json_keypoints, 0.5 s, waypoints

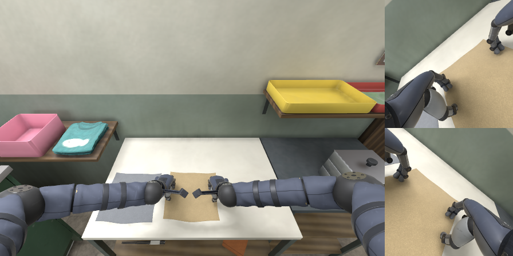R 526 -90 15, 3 5 -100, 100 3 3, 40, tips 15 20 124, 24 75 125, 7 75 125, -10 40 65, -21 39 59. L 533 97 16, 3 -5 -100, -99 9 -4, 40, tips 15 -20 124, 24 -75 125, 6 -74 125, -10 -40 65, -21 -39 59. Base. Head 0 40. Camera 133 0 722, 77 0 -64, 0 -100 0
{"right": {"points": [522.5, -96.5, 135.2, 496.2, -91.2, 14.4, 556.5, -89.1, 16.4], "thumb": [14.5, 19.7, 123.5], "index": [23.6, 75.0, 125.1], "middle": [6.5, 75.2, 124.9], "ring": [-10.2, 39.9, 65.2], "little": [-21.4, 38.9, 59.1]}, "left": {"points": [528.7, 103.7, 135.3, 503.0, 100.0, 14.5, 562.3, 94.4, 16.7], "thumb": [15.2, -20.1, 123.7], "index": [23.6, -75.2, 125.2], "middle": [6.4, -74.1, 125.0], "ring": [-10.2, -40.1, 65.4], "little": [-21.1, -39.0, 59.1]}, "base": [0.0, 0.0, 0.000], "head": [-0.001, 0.697]}

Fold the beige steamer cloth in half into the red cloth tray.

{"right": {"points": [529.0, -97.4, 131.8, 523.3, -91.7, 11.7, 543.3, -91.1, 12.4], "thumb": [18.2, 55.6, 113.3], "index": [21.5, 55.4, 120.9], "middle": [5.4, 56.8, 119.6], "ring": [-9.8, 39.9, 62.5], "little": [-20.4, 39.2, 56.3]}, "left": {"points": [534.4, 103.8, 131.9, 514.1, 99.7, 11.1, 563.4, 95.0, 13.2], "thumb": [15.4, -25.0, 123.9], "index": [23.6, -71.1, 126.0], "middle": [6.4, -70.3, 125.7], "ring": [-9.8, -40.0, 66.5], "little": [-21.5, -39.0, 59.3]}, "head": [0.001, 0.697]}
